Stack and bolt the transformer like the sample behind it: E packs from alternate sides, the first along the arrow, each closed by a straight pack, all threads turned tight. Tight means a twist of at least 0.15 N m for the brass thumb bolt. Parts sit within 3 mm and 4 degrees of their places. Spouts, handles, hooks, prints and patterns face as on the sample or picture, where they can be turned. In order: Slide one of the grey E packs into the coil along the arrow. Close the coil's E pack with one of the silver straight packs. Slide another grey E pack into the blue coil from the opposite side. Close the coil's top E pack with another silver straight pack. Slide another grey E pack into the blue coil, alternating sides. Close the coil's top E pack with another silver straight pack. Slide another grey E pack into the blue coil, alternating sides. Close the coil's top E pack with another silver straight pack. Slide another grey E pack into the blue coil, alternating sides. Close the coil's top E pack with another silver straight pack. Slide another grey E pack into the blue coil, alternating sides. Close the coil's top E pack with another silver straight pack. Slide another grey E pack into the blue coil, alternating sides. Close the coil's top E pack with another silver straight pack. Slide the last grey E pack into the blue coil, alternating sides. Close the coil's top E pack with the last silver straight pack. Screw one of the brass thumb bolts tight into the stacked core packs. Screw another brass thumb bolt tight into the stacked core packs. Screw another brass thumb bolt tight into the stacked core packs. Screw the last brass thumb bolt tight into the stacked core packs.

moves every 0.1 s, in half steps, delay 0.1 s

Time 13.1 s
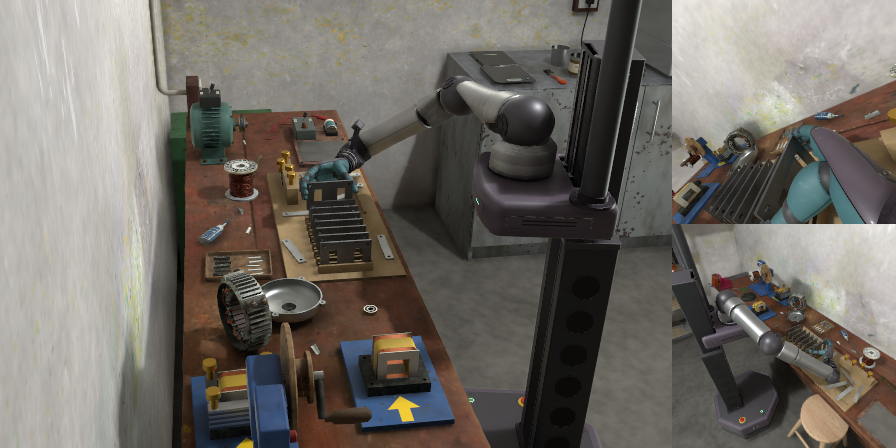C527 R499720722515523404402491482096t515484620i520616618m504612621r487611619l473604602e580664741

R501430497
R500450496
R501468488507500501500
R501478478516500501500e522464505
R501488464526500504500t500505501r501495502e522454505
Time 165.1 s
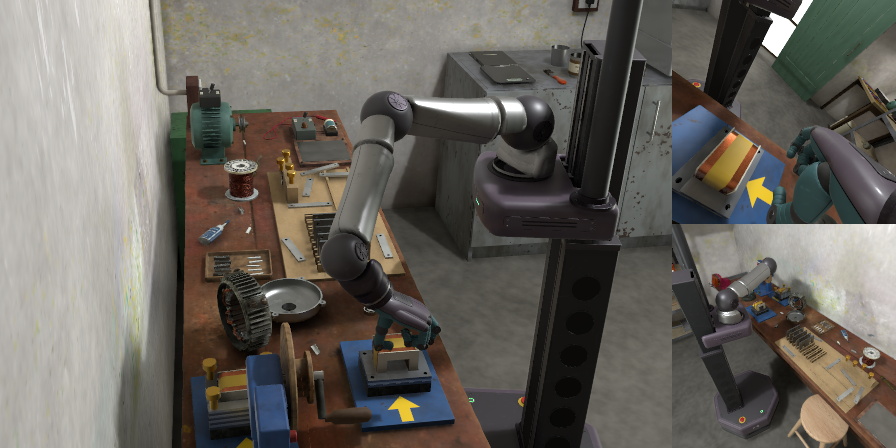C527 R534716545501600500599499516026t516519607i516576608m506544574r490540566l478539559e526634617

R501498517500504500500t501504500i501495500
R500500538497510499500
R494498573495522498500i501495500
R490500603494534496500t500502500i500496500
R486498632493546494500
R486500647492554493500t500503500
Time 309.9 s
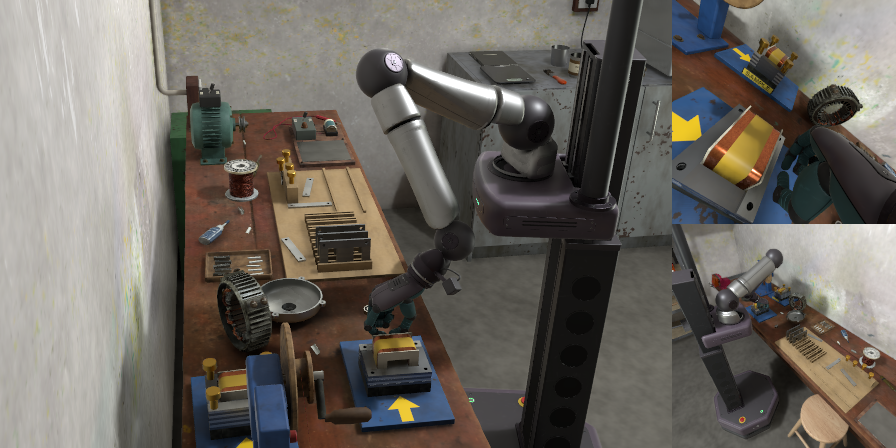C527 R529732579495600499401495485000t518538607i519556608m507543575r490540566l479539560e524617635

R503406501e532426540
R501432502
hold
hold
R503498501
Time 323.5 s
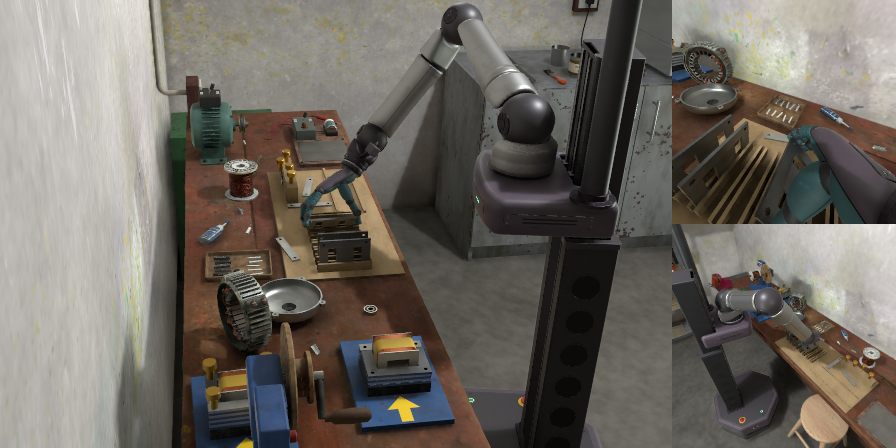C527 R501732696505590457403495477096t515483619i521615619m504612621r488611619l472607600e576618734

R504518485545500508500
R505520487545500508500
R503520488545500508500
R502520490545500506500
R502520490545500506500e491538509
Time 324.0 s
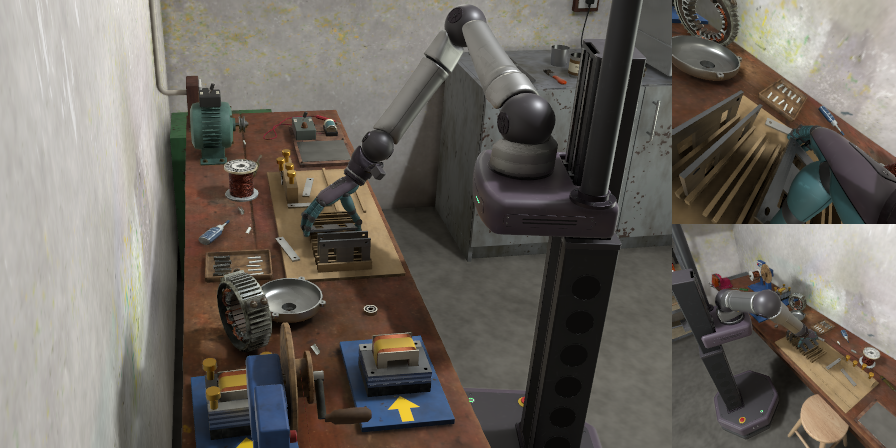C527 R501737694500599490403498475096t515483619i521615619m504612621r488611619l472607600e578620736

R501520493545500506500
R503520497540500506500t498505501i500492503
R502512499526500504500t499502500i500498501m500499500r500499500
Rt500499499i500501499m500501499r500501499l500501499
R502500499504500500500t500497499i500503498m500504498r500503498l500503498
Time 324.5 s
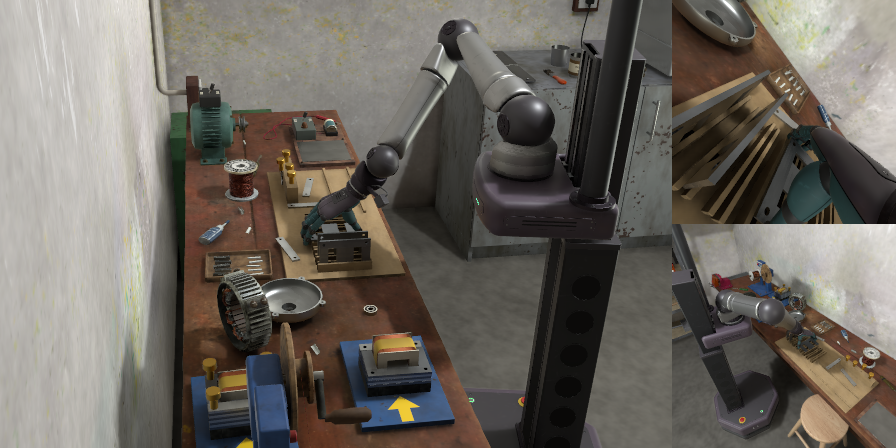C527 R501742694495598520403501475096t515482619i521615618m504611621r488611619l472607600e575628737

Rt503496499m500504498r500504498l500504497
Rt500498499i500502499
Rt499499499i500499500l500501499
Rt500499499
R502496499t499499499i500499500m500501499r500504497l500505496
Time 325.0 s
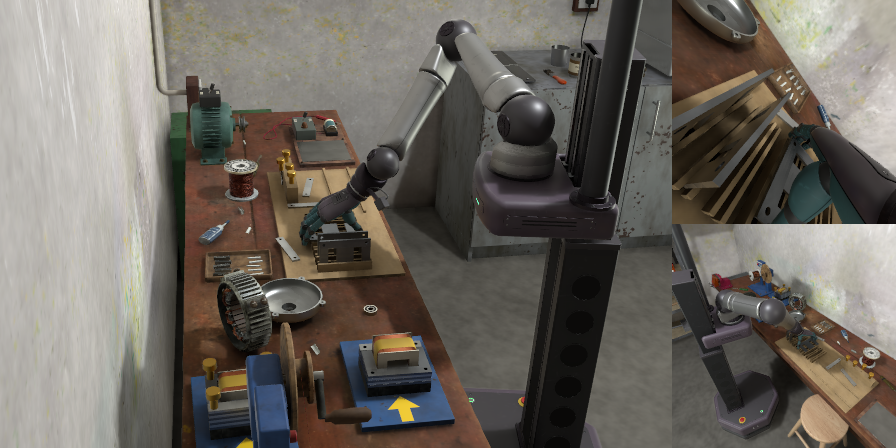C527 R501742694495597522403501475096t516479617i521618616m504616619r488615617l472611598e574628737

R502482499t500498499i500501500m500502499
R502464499
R504440498
R504424498t500499500m500501500e513416472
R501414497e518406463
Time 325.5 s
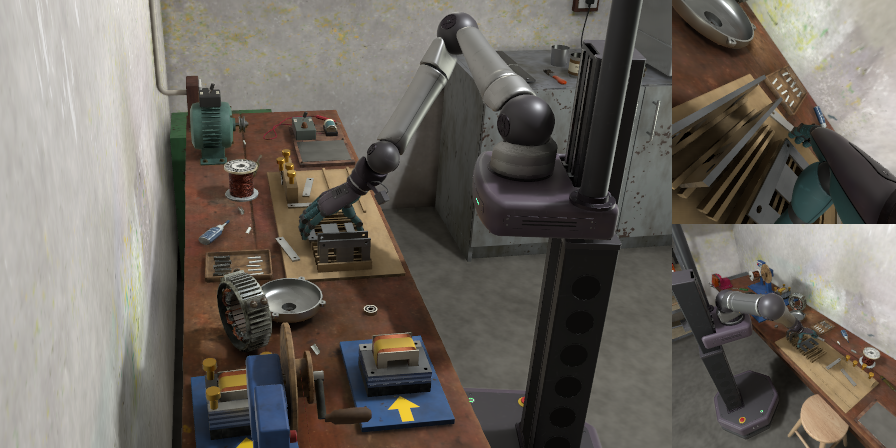C527 R501737694495597522403501475096t516477616i521618617m504618618r488619614l472616594e574622735

R501418497e518408459
R501442497
hold
hold
hold
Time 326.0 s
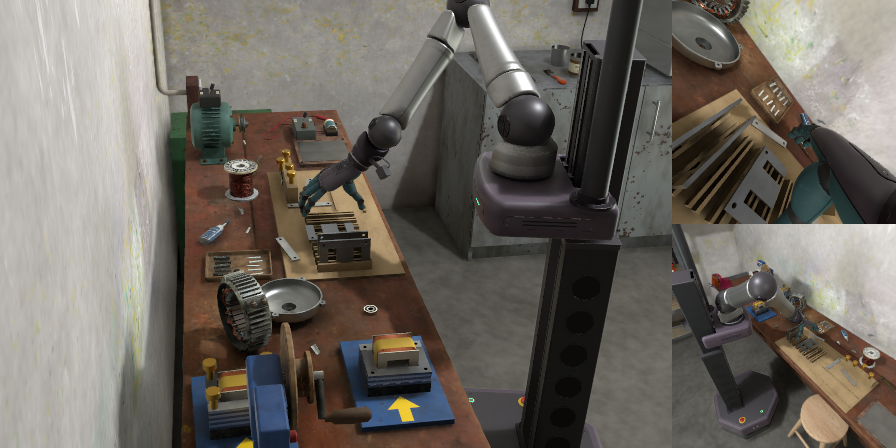C527 R501722694495597522403501475096t516476616i521618617m504618618r488619614l472616594e577606728

hold
Rm500499500
Rt500502502i498497503m500483502r500491503l500499501
Rt500506504i496492505m500447492r500457502l501478512
Rt502510506i495489506m501434470r501429478l505443508
Rt500510505i496490505m502450457r502437453l507429479
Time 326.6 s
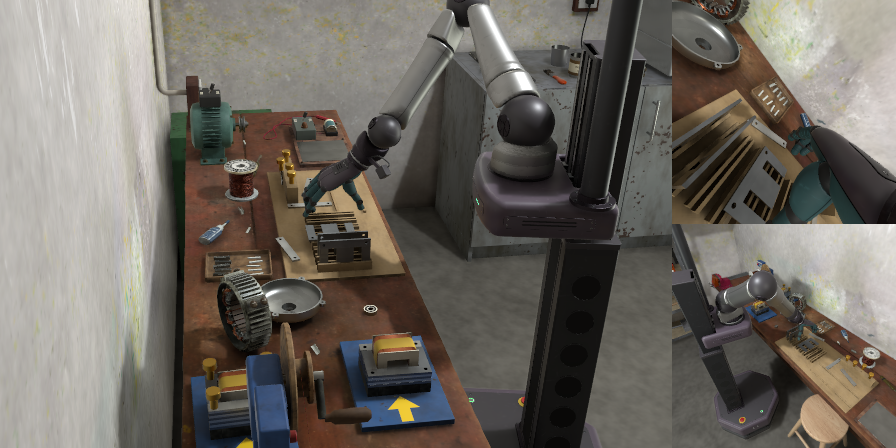C527 R501722694495597522403501475096t516479619i518613620m504579616r488588618l472601603e577605728

Rm502478471r502468457l505451456
Ri499497501m501495488r501493475l503481463
Rm500498494r501499491l501498484
Rr500500495
R503500501500492500500t499512501i500488501l500501496
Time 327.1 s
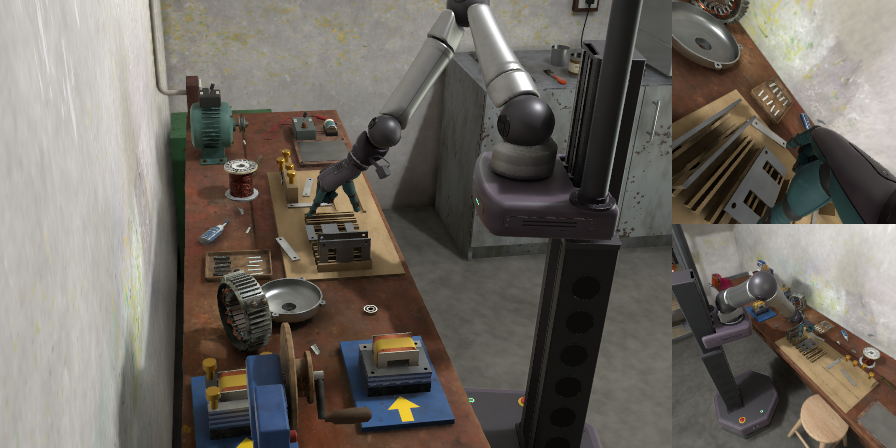C527 R501722694495597522403501475071t516488623i515604624m506544577r490540568l479538563e577606728

R503500503497478499500m500500499
R503500505495456498500t500512500i500488498
R503502505491434495500t500509496i500489489
R503502505489420494500t501511489i501487482
R503502505488414492500t501512484i501490486
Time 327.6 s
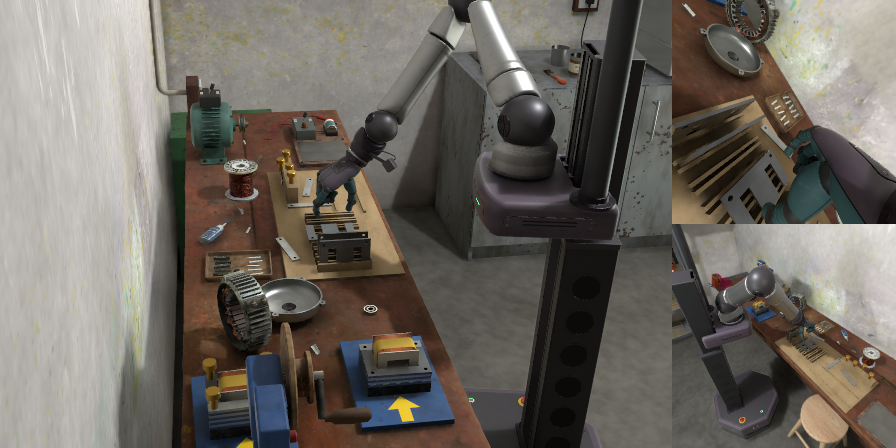C527 R501723694491598517415501448043t515505622i515583619m506543575r490540566l478539560e578602726

R503502505489412490500t500508488i500498493
R503502505492410488500t500505492i500499498e436508476
R503502505493410485500t499503498i500498499m500500499
R500502504495410485500t500502499i500499500
R502502504497412484500
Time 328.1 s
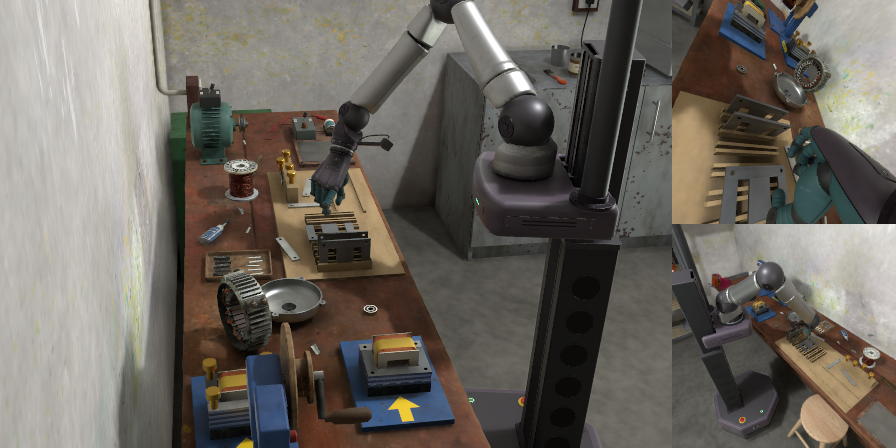C527 R501723695492600504467501405028t516517607i516576607m506543574r490540566l478539560e567602721

R501502502498412486500
R501502502500412485500m500500501
R500502500502412486500
R500502500507412486500
R500502500507412486500
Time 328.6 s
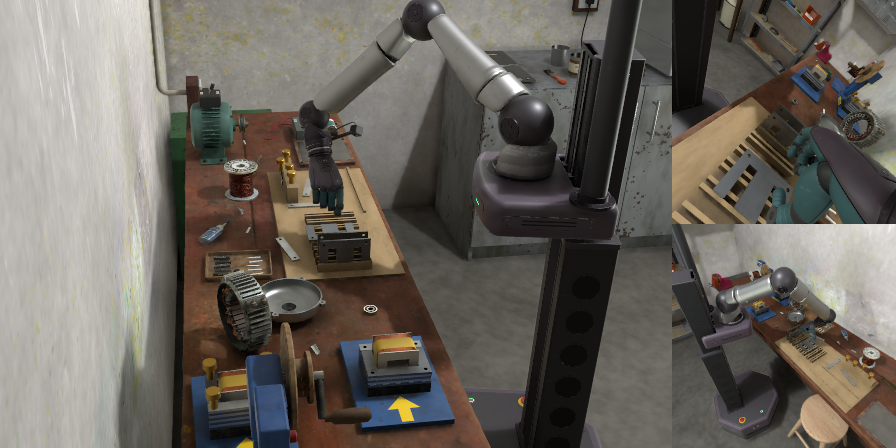C527 R501724696502600502535501406027t516518607i516576608m506543575r490540566l478539560e551611716

R499502498509410487500
R499504498510410489500
R501504497511412491500
R502504499514412492500
R504502500515412493500
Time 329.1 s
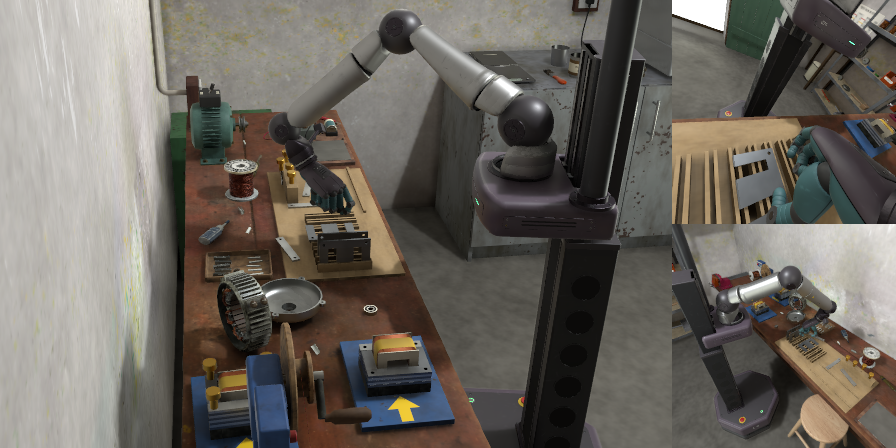C527 R501725697506599512587501451027t516518607i516576608m506543575r490540566l478539560e538616705

R504502500515410495500
R503502501513420499500
R502504499511434499500
R503502501507456501500
hold
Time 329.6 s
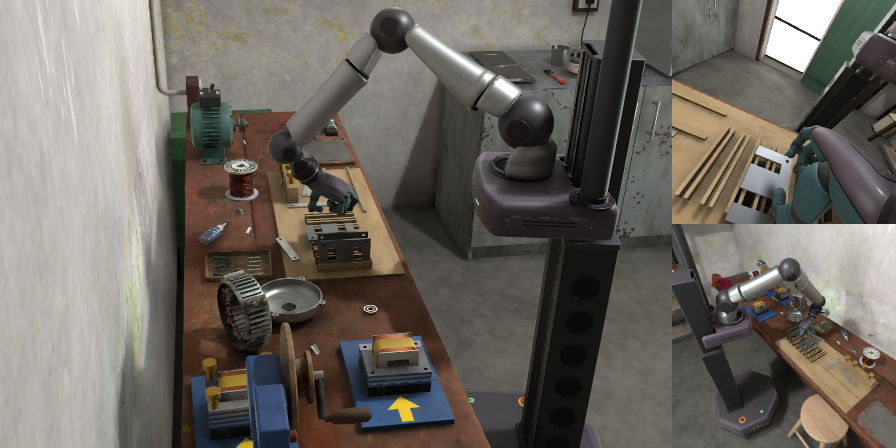C527 R500726697497597523600501510027t516518607i516576608m506543575r490540566l478539560e533612694

hold
hold
R500510500500500500500
R500522500
R502538499502500499500
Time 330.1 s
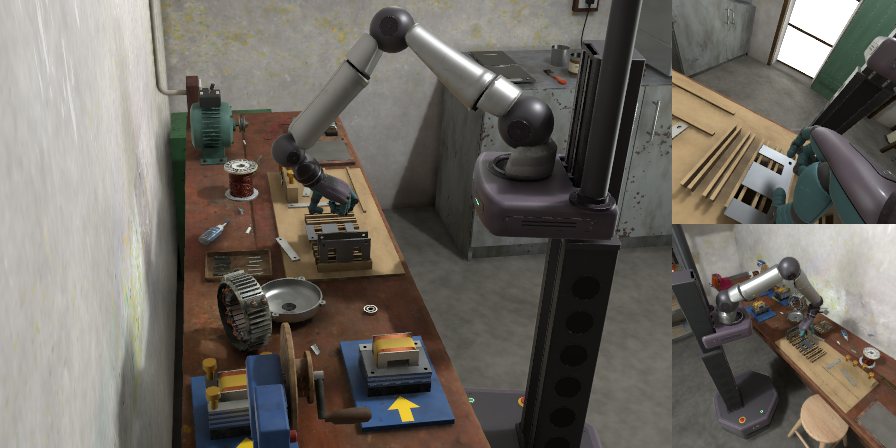C527 R500727698495597524599501516027t516518607i516576608m506543575r490540566l478539560e532611692

R503548501
R503552501
R503552501
R503540501
R502528499
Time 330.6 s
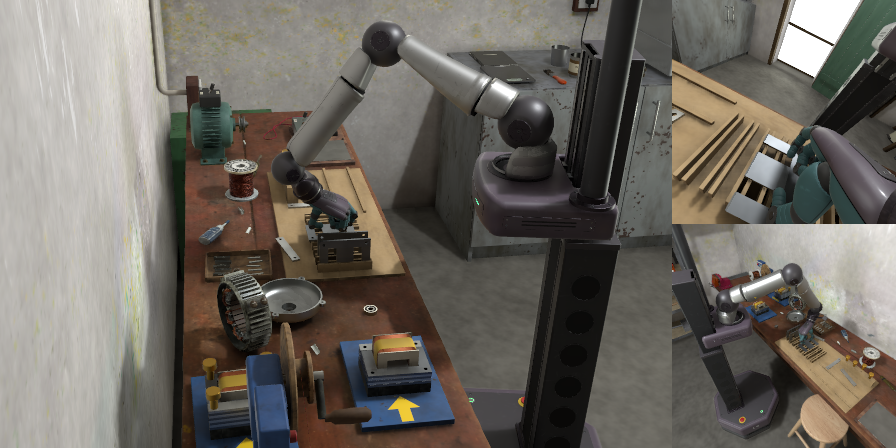C527 R501738698496597524599500515027t516518607i516576608m506543575r490540566l478539560e528619692

R500516500
R500510500
R503506501
R503506501
hold
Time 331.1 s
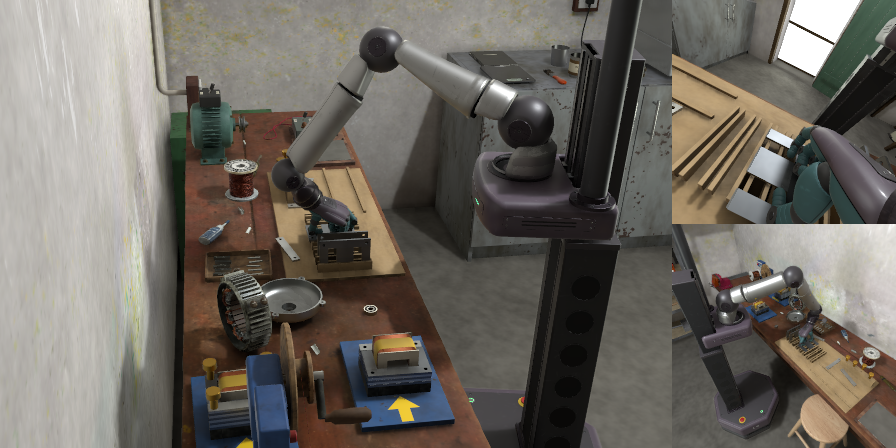C527 R500741698495597525599501516027t516518607i516576608m506543575r490540566l478539560e527622692

hold
R503506501t499499500
Rt501505500i501495500
hold
Ri501495500
Ri500498500
Ri499500500
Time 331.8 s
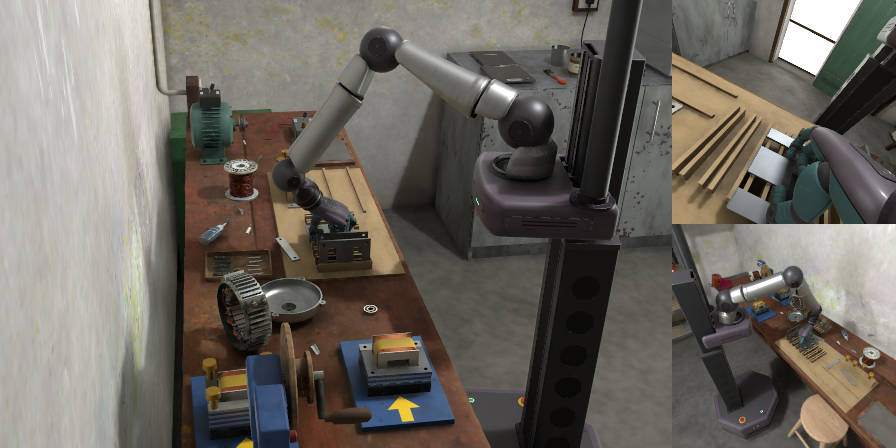C527 R500742698495597524599501516022t517521606i517572608m506543575r490540566l478539560e527622692

Rt499500499i500497499m500500499
Rt499501499i500496498m500500498r500500499l501500499
Rt500503500i501495499m500500497r500500498l501500498
R503504501t500503500r500501498
R503502501t500504499i501495499m500500498r500501498l500500498
R503498501t500505499i501494499r500501498
R503494501
R503488501t500506499i501492498m500500498r500500498l500501499
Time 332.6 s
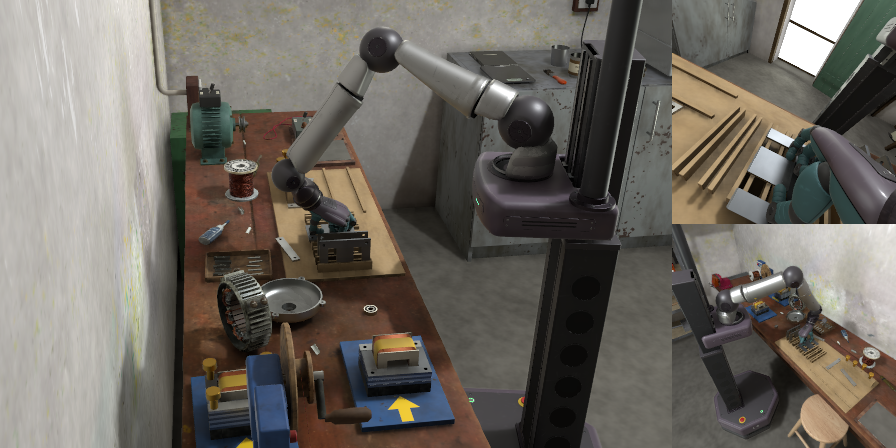C527 R500742698495597524599501516021t517521606i517571607m506543571r490541563l479539557e527622692

Rt500507498i501491497l500501498
Rt500509497m500500497r500501497
Ri501490496l500500498
Rt501510497i502489496m500501498
Rt501511496
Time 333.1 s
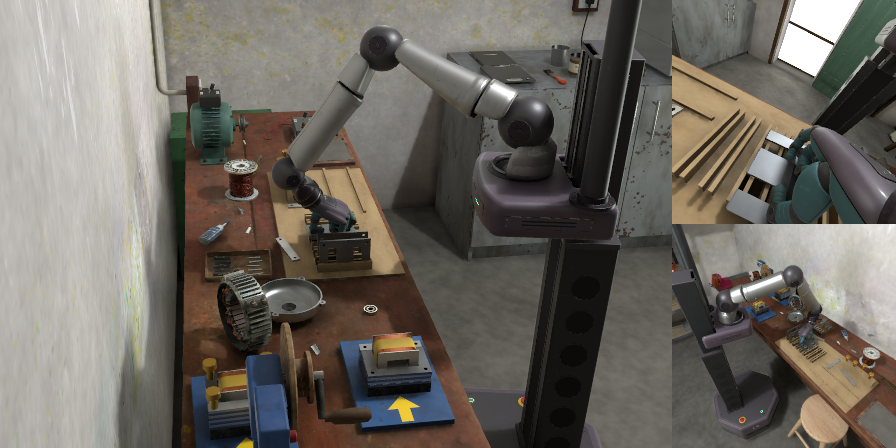C527 R500740698496597524599500516021t517521607i517571608m506544568r490542560l478540554e527621692

R502496499t500512496i502488495
R502488499
R503478501t500513495i502487494
R503456501t501514495i502486494
R503434501
R502410499
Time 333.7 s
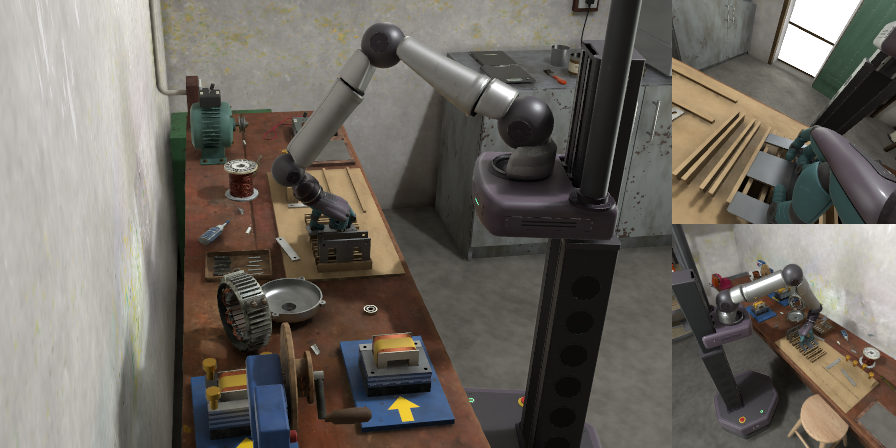C527 R500737698496597524599501516021t517521607i517571608m506544567r490542559l478540554e528619692

R504396498t501516494i503485493m500500499r500500499l501501499
R504392494500506500500
R505398482500514500500t501517493i503483492m500500498r500500499
R510428454500530500500
R517460426499546498500t502518493r500501499l500500499
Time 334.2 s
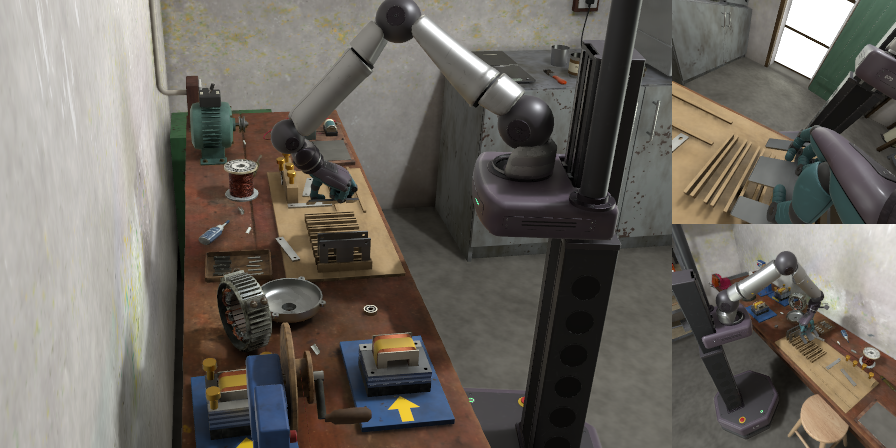C527 R501716697496597524599501512021t517521607i517571608m506545566r490542559l479541553e536604691

R520484409499556498500t501519492i503482491
R519494408500560500500
R519498412500562500500t502520492i504481491m501500499r500500499l500501499
R520498418500562500500
R519498421498562501500t502521491i504480490r500500499
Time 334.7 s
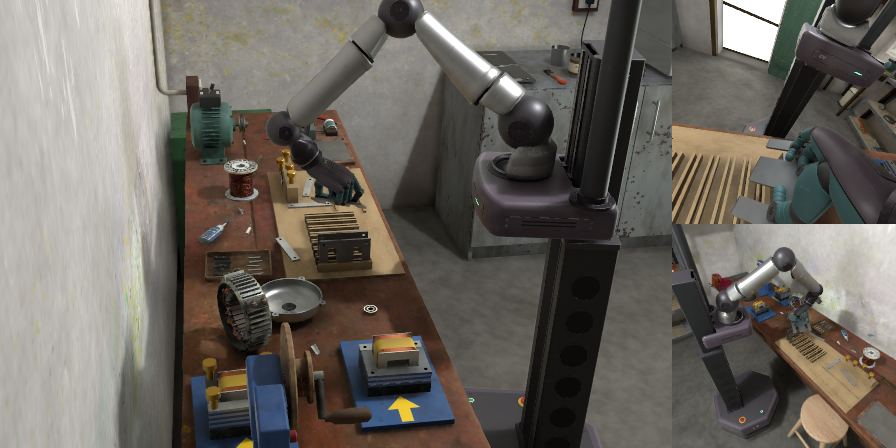C527 R505711679506597524596501472021t517521607i517570608m506545564r490543557l478541552e536602688

R518498424498562501500
R518498428498564501500
R517498431498564501500
R517498431498564501500
R517498431500562500500m500501499r499501499l500500499
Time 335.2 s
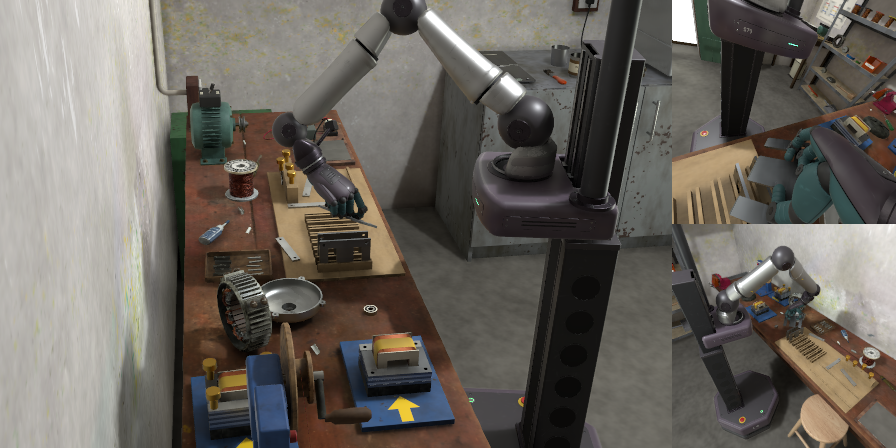C527 R509711662517597518572501431021t517521607i518570609m507545564r490543557l478542552e538600689

R516498433500562500500
R516498435498562501500
R517498437498562501500
R517498437498562501500
R517498437500562500500
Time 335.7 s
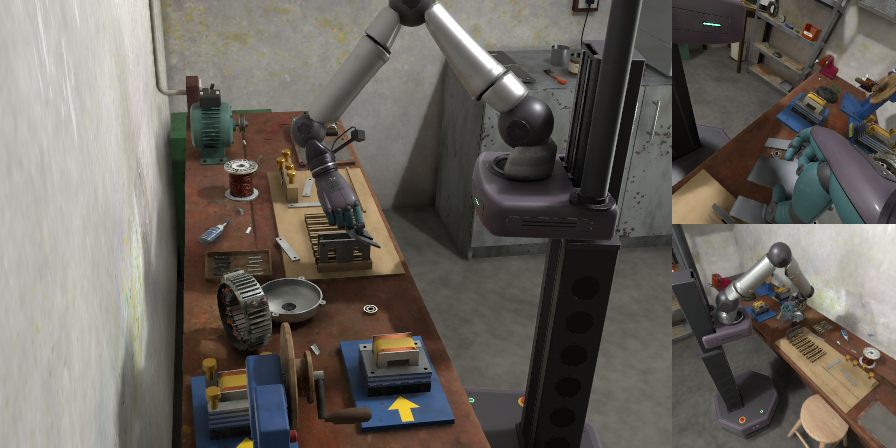C527 R513711646523597508532500405022t518521607i518570609m507546563r489543556l478542551e543596690

R517498437501562502500
R516498435501562502500
R518498434499562503500
R518498434498562501500
R518496434498562501500
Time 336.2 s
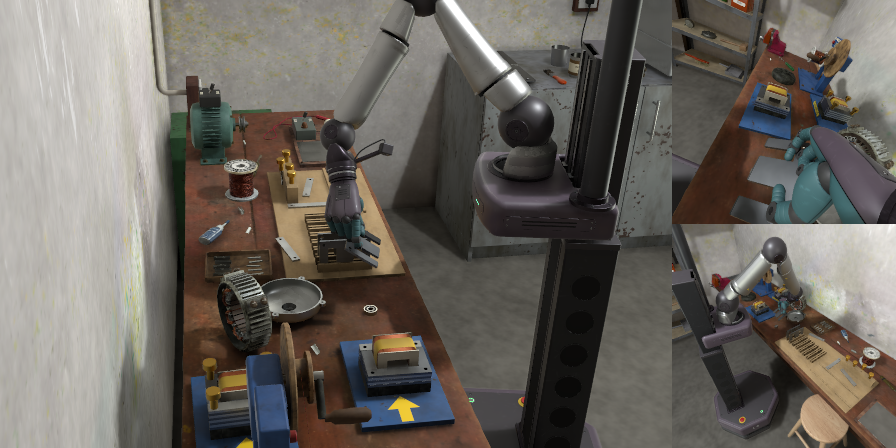C527 R516711631524597497484501401022t518521607i518570609m507545563r489543556l478542551e548590690

R518496434498562501500
R519498432500562500500
R521500431500562500500
R522500428500562500500
R523498426501562502500
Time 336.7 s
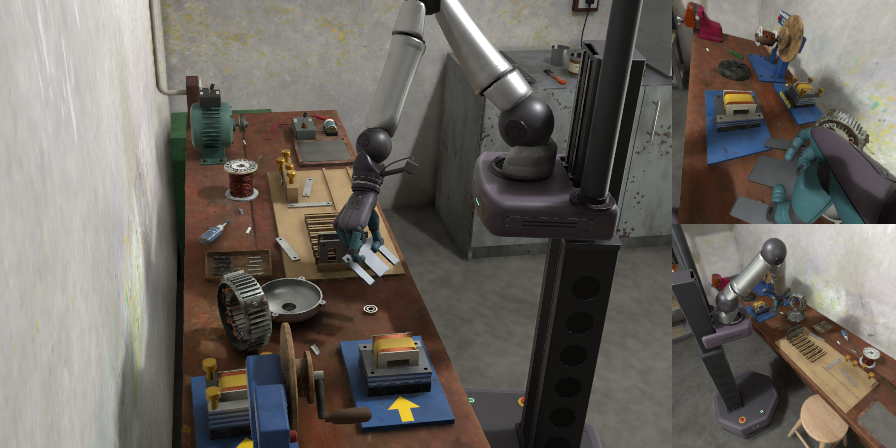C527 R520711615520597486440501420022t518521607i518570609m507545563r489543556l478542551e549592694

R524494423501562502500e430610530
R523494417501562502500e411606484
R523496412498562501500e403592432
R524504408499560503500e400578383
R523518412499556503500
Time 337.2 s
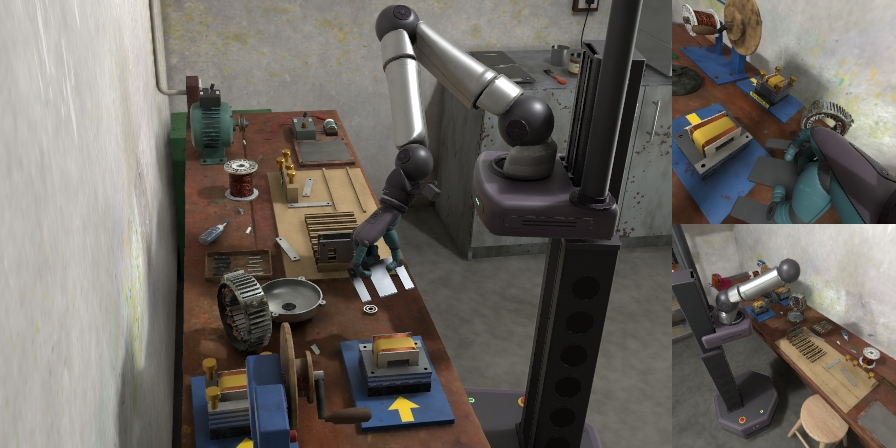C527 R525711597511597479410501457022t518521607i518570609m507545563r489543556l478542551e533613696

R519542436501540502500
R511560466501524502500
R504558489
R502540499
R501520502
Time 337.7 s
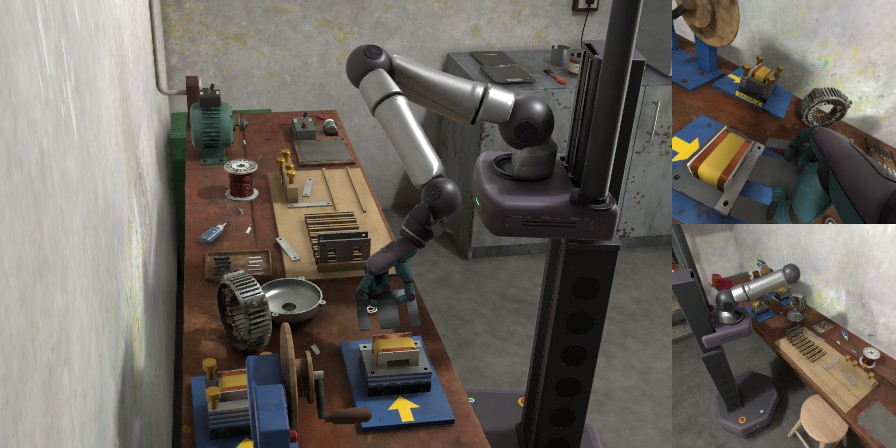C527 R528721584504597477401500484022t518521607i518570609m507545563r489543556l478542551e519628673

hold
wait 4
R502496504
hold
hold
Rt503521491
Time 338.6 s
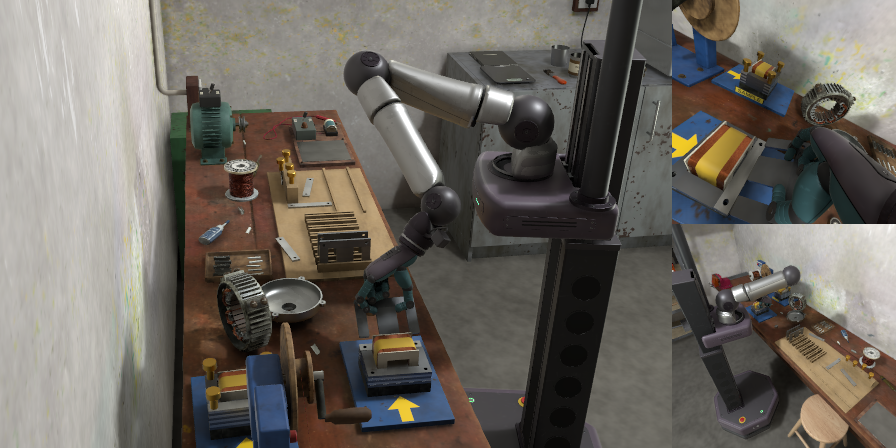C527 R528724585504597477401500484022t518521607i518570609m507545563r489543556l478542551e518630672

hold
hold
R505502491e496514491
R505506482
R505512482
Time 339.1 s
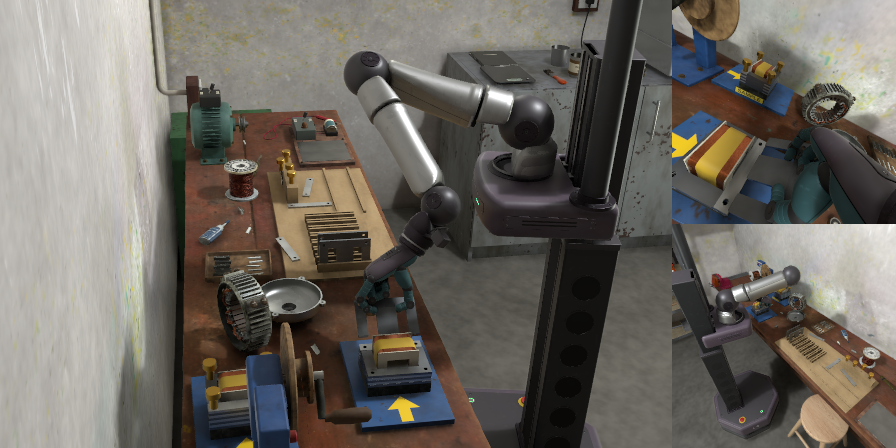C527 R528724584504597477401500484022t519521607i518570609m507545563r489543556l478542551e518630672

R503512492
R503514501
R501512506
R500518509
R501524511
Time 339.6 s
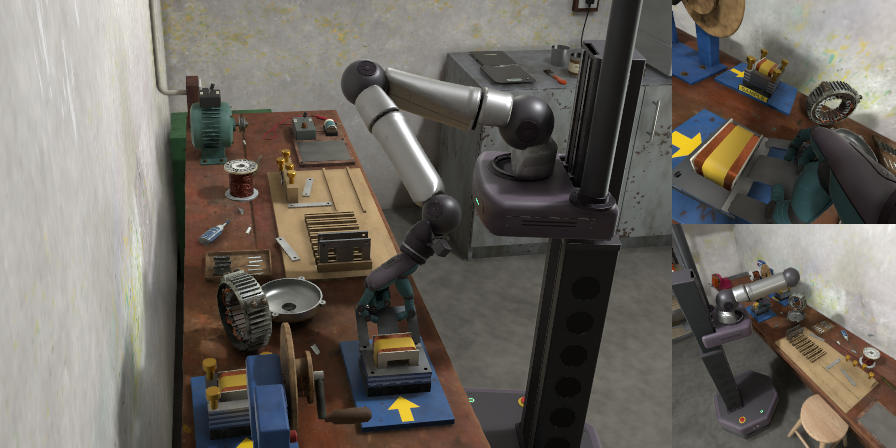C527 R528727582504597477401500484022t519521607i518570609m507545563r489543556l478542551e517634669

R503528505
R504524498
R505514482
R505504473e495522476
R506500466e495516469
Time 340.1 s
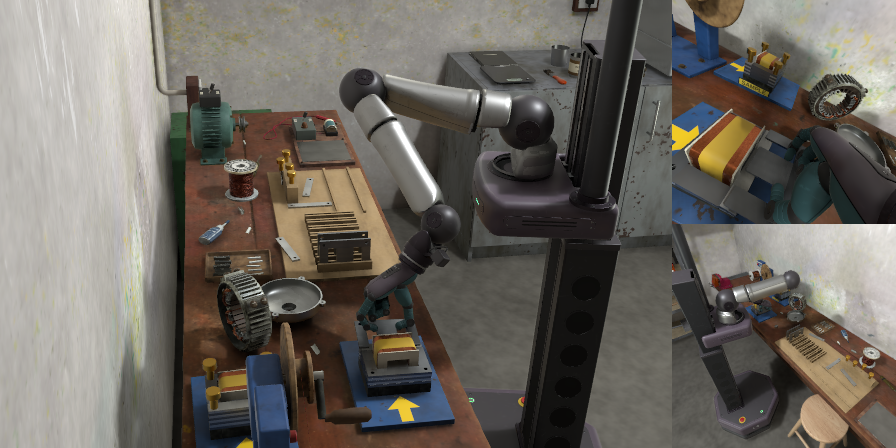C527 R528733582504597477401500484022t520521607i518570609m507545563r489543556l478542551e516638667

R506496466500502500500
R505496472
R504496480
R502498490t500521491
hold
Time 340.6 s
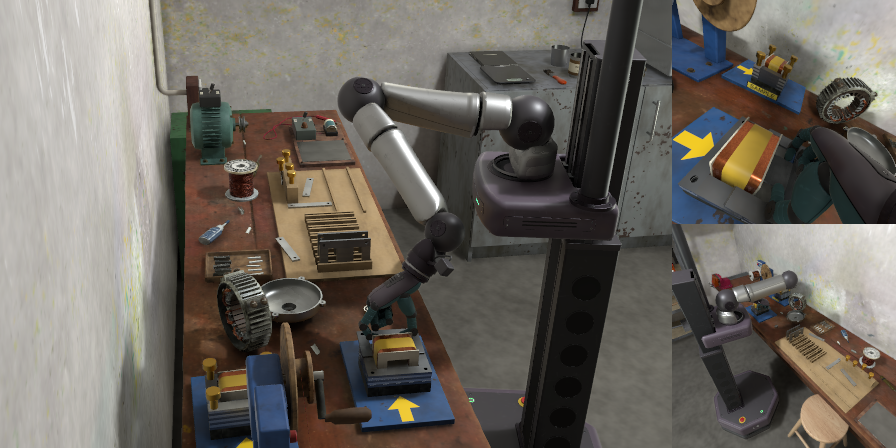C527 R529733575504597477401500485022t519521607i518570609m507545563r489543556l478542551e515641661

hold
hold
Rt500516494i501484492
R503496501t500506499i500494498
R503494501t500499500i500501500
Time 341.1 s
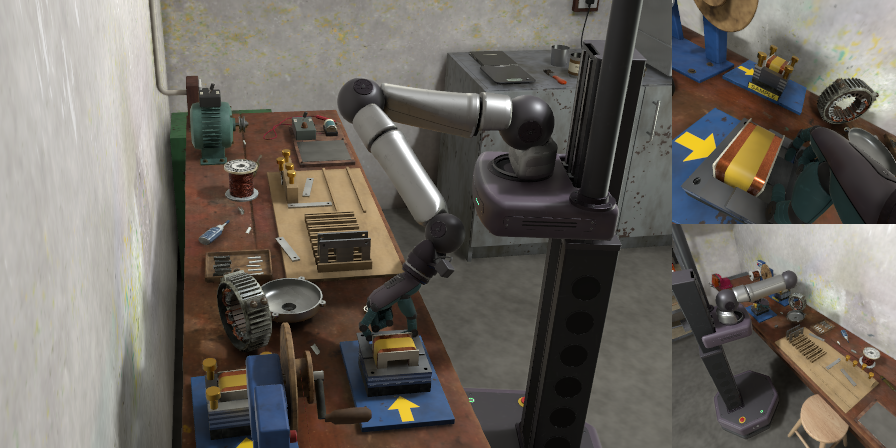C527 R529733574504597477401500485022t518521607i517570609m507545563r489543556l478542551e515641660

R501492502t500497500i501503500
R501492502t499495500i501505500
R502492504t500497500i500505500m500499503r500499502l500499501
R503488503t499500499i499503499m500499506r500498506l501497503
R502484508505500502500i499501499r500499504l501499504
